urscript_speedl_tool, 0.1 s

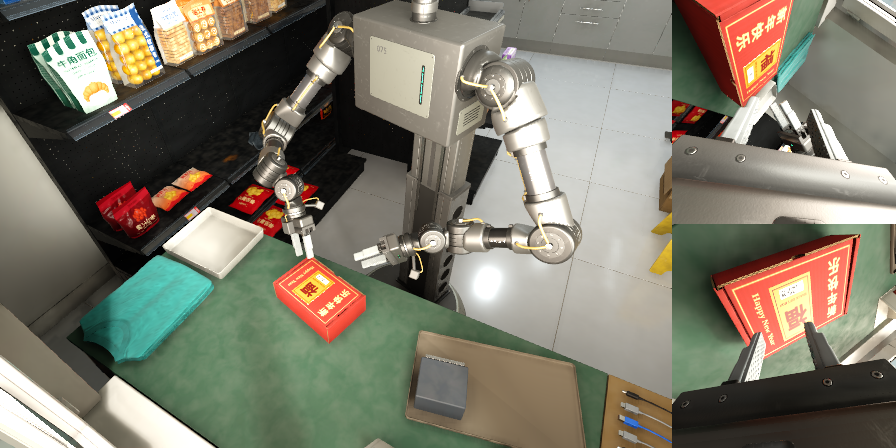R -153 913 841, 14 87 -47, 66 -44 -61, 49. L 24 883 775, -93 35 -5, -32 -88 -34, 60. Base. Camera 1073, -4 69 73, 100 6 0

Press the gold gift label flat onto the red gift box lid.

speedl(in_tool([0.002, -0.012, -0.019, 0.00, 0.00, 0.00]), a=5) # right
rq_move(115) # right
speedl(in_tool([0.003, 0.001, -0.009, 0.00, 0.00, 0.00]), a=5) # left
rq_move(117) # left
set_base([0.000, 0.000, 0.00])
